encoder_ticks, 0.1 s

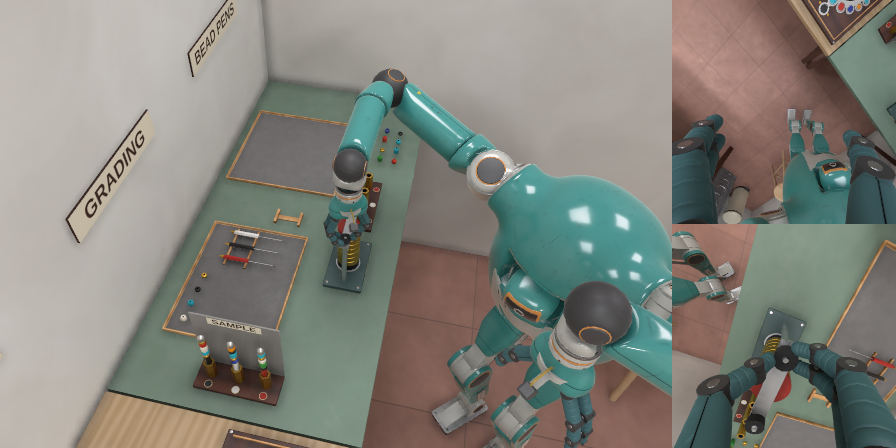R joints 78 104 -49 123 107 -89 63, 376 -362 191, 0 -1 -100, 94 -35 0, 15, tips 0 -17 144, 12 16 146, -12 16 146. L joints 142 72 -80 87 -56 115 -36, 431 218 445, 0 0 -100, 0 -100 0, 126, tips 0 75 145, 12 -74 147, -12 -74 147. Torso joints 436. Base. Camera 878 341 1222, -37 -55 -75, -84 54 2
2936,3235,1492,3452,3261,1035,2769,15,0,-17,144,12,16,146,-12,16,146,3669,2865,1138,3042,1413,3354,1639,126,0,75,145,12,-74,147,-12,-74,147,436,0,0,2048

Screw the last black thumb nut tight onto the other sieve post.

2935,3232,1493,3447,3261,1031,3083,1,0,14,126,12,-8,134,-12,-10,134,3668,2865,1138,3042,1413,3353,1639,126,0,75,145,12,-74,147,-12,-74,147,436,0,0,2048
